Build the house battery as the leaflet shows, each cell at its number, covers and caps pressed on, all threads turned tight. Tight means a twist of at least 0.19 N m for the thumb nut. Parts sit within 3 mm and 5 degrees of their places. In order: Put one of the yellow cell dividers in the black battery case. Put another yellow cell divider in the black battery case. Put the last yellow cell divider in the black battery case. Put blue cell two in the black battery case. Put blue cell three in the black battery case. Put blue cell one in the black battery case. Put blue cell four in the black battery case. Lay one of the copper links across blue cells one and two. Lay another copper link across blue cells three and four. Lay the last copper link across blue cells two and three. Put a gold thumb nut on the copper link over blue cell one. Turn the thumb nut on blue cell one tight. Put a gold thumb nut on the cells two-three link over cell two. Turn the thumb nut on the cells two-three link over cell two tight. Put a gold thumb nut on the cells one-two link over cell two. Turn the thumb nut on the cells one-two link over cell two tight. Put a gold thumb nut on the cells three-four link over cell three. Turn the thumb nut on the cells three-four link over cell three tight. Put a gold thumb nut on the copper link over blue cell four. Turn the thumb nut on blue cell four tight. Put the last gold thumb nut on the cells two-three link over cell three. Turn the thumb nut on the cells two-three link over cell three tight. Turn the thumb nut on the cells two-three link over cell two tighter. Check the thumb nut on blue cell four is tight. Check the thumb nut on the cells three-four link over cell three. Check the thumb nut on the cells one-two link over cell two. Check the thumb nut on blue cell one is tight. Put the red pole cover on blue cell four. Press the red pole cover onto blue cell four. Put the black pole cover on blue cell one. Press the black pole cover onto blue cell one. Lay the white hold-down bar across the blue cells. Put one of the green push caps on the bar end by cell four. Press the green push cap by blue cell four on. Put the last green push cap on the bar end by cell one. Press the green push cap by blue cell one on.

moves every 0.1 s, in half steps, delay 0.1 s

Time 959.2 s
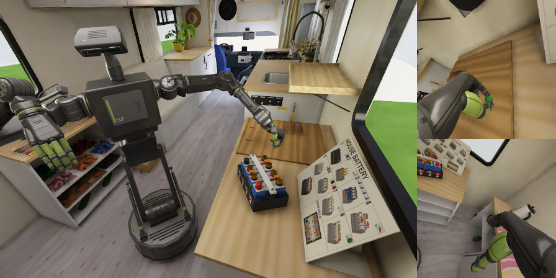C534 R383581367500600500574500433096t515488623i521606624m504606625r487607622l472604602e300572378 L587653469500600501402501478004t515466624i515439625m507456564r490459558l479459552e517575521

L495392491500504500500m500499499l500499499
L489398476500508500500
L479420452500514500500m500499499r500498499
L468458424500522500500
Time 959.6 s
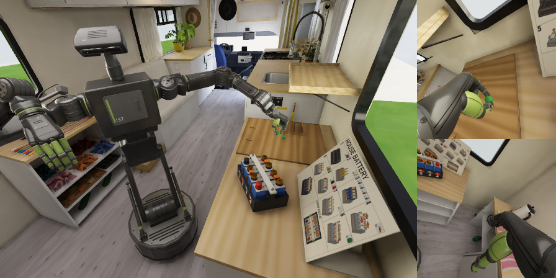C534 R383581367500600500574500433096t515488623i521606624m504606625r487607622l472604602e300572378 L586631465500600501402501482004t515466624i515440625m507455563r490458556l478459551e516572523

L463486405500530500500
L461500397502532499500
L459504398500532500500e518518451
L459504400500530500500e515514448
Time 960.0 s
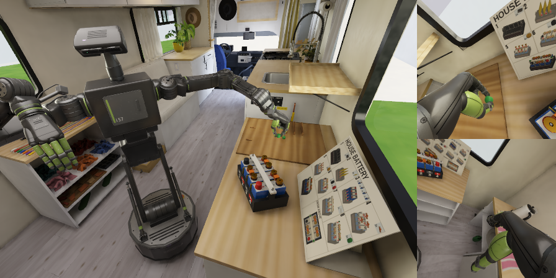C534 R383581367500600500574500433096t515488623i521606624m504606625r487607622l472604602e300572378 L578629444500600502400500504004t515466624i515440625m507455563r490457556l478458551e520576513

L460502402499530498500
L459504400500532500500
L459502400498532501500
L459502400498530501500
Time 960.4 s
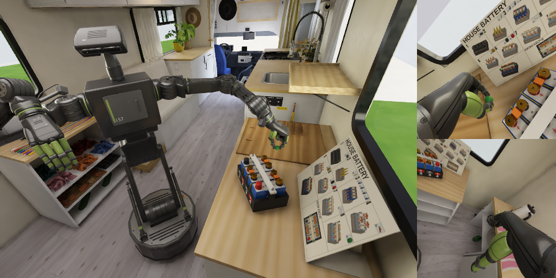C534 R383581367500600500574500433096t515488623i521606624m504606625r487607622l472604602e300572378 L570630422500600502404500527004t515466624i515440625m507455563r490457556l478458551e522580501

L460502402499530498500
L459502398499532498500
L461502399500530500500e496506425
L461502399498530501500
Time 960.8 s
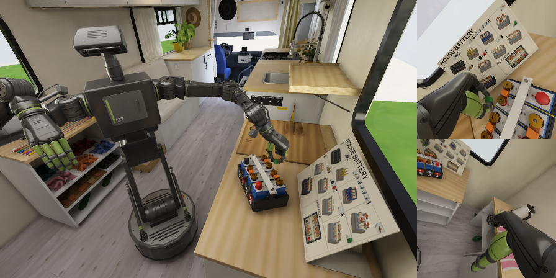C534 R383581367500600500574500433096t515488623i521606624m504606625r487607622l472604602e300572378 L562631400501600501413500549004t515466624i515440625m507455563r490457556l478458551e522583485

L463500409497528499500
L469502426499524498500
L480500450500516500500
L491498480
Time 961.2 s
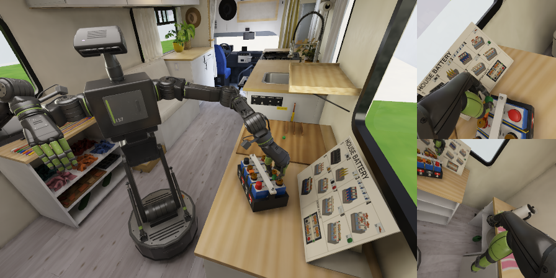C534 R383581367500600500574500433096t515488623i521606624m504606625r487607622l472604602e300572378 L555632381501600502424500565004t515466624i515440625m507455563r490457556l478458551e520584472

hold
L499496504497500499500
hold
hold
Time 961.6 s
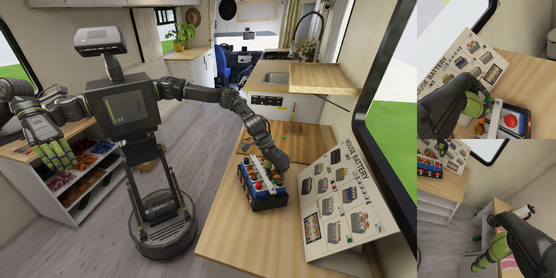C534 R383581367500600500574500433096t515488623i521606624m504606625r487607622l472604602e300572378 L555632380501600501425500566004t515466624i515440625m507455563r490457556l478458551e520584472

hold
hold
L499500503
hold
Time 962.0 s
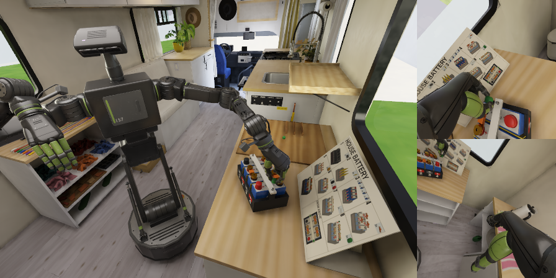C534 R383581367500600500574500433096t515488623i521606624m504606625r487607622l472604602e300572378 L555632380501600501425500566004t515466624i515440625m507455563r490457556l478458551e520585472

hold
hold
L496520501501500502500
L496540501502500506500
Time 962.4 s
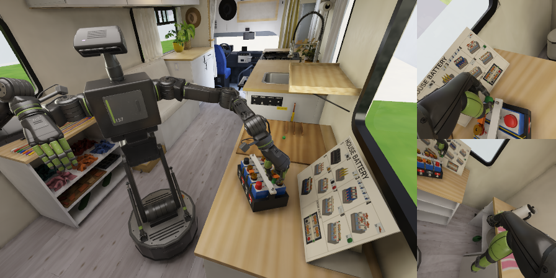C534 R383581367500600500574500433096t515488623i521606624m504606625r487607622l472604602e300572378 L555633380501600501425500566004t515466624i515440625m507455563r490457556l478458551e520585472

L496536501
L498518501
hold
L496500501
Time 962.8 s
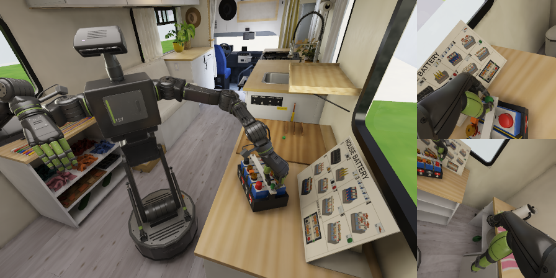C534 R383581367500600500574500433096t515488623i521606624m504606625r487607622l472604602e300572378 L554640380498600502425498566004t515466624i515440625m507455563r490457556l478458551e519587471

hold
hold
hold
L501500502
L503502501
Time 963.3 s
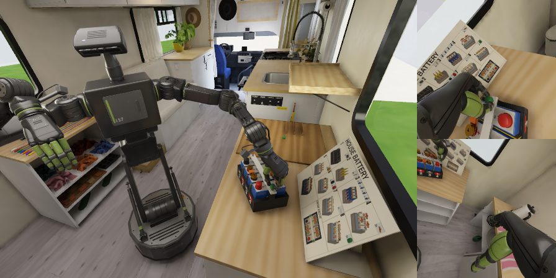C534 R383581367500600500574500433096t515488623i521606624m504606625r487607622l472604602e300572378 L554640380499600502425498566004t515466624i515440625m507455563r490457556l478458551e519587471

L501504502
L501502502
L501502502
L498502501
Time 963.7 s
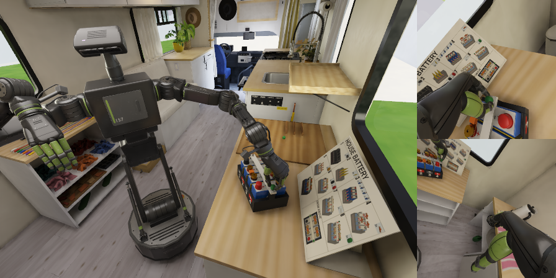C534 R383581367500600500574500433096t515488623i521606624m504606625r487607622l472604602e300572378 L555641380499600502425498566004t515466624i515440625m507455563r490457556l478458551e519588471

L498502501
L499502503
L499504503
L499506503
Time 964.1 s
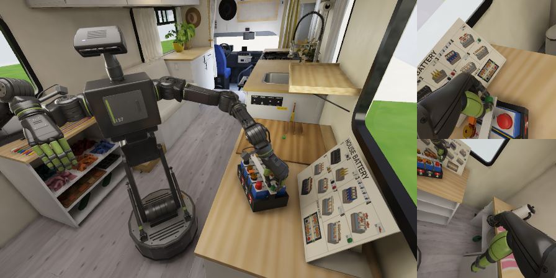C534 R383581367500600500574500433096t515488623i521606624m504606625r487607622l472604602e300572378 L555642380499600502425498566004t515466624i515440625m507455563r490457556l478458551e519588471

hold
hold
Lt502490497i502511497
Lt501497499i501504499
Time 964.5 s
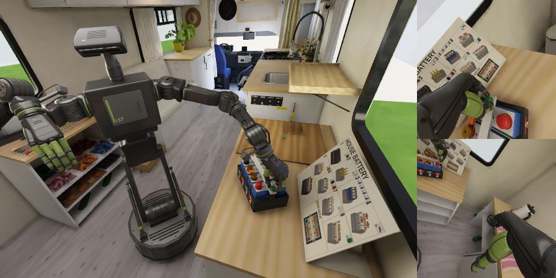C534 R383581367500600500574500433096t515488623i521606624m504606625r487607622l472604602e300572378 L555643380499600502425498566004t515466624i516440625m507455563r490457556l478458551e519589470

Lt500501500i500499500
Lt500503500i500497500
Lt500504500i500496500
hold
Lm500500502r500501502l500501501
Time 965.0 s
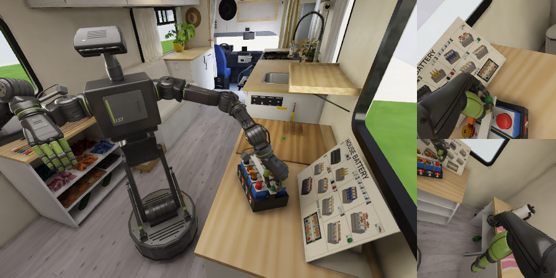C534 R383581367500600500574500433096t515488623i521606624m504606625r487607622l472604602e300572378 L555643380499600502425498566010t515470624i516436625m507455563r490457556l478458551e519589470

Lt500501500i499499500m500501507r500504504l501503503
Lt500501500m500502507r500501505l501502505
Lm500502505r500501503l500501503
Lt500501500m500501504r500499505l500500502
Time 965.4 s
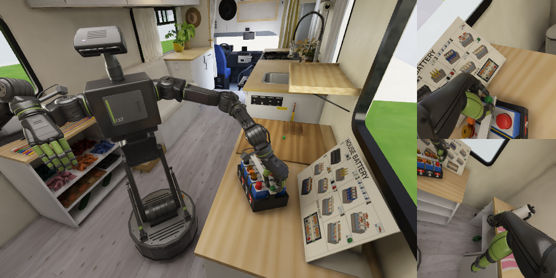C534 R383581367500600500574500433096t515488623i521606624m504606625r487607622l472604602e300572378 L555643380499600502425498566011t515472624i515434625m507457569r490459560l479461555e519589471

L499488503l500500502
L499480503499500498500
L499476503499500496500m499499502r500500502l501500502
L499478503l501500502
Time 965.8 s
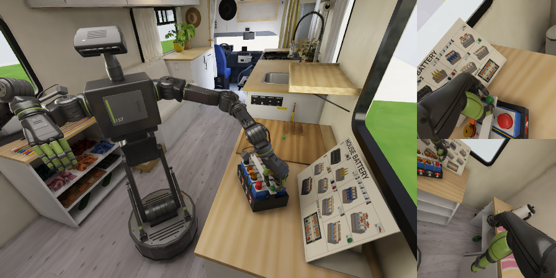C534 R383581367500600500574500433096t515488623i521606624m504606625r487607622l472604602e300572378 L555641380499600501425499566011t515472624i515434625m507458572r490459564l478461557e519588471

L499486503499500498500r500501501
Lm500499501r500501501l500500502
Ll500500501
hold
